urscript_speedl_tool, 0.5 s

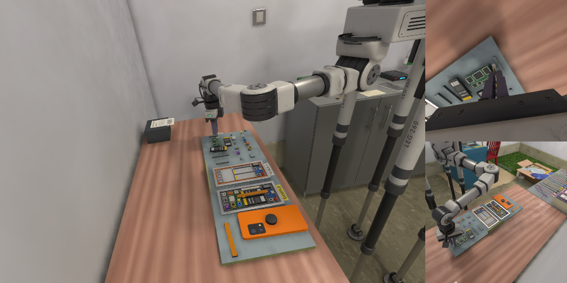R -42 494 882, 0 100 0, 21 0 98, 5. Base. Camera 544, -6 53 85, 99 11 0

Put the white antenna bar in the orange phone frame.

speedl(in_tool([-0.105, -0.163, -0.001, 0.00, 0.00, -0.24]), a=5)
rq_move(255)
set_base([0.000, 0.000, 0.000])
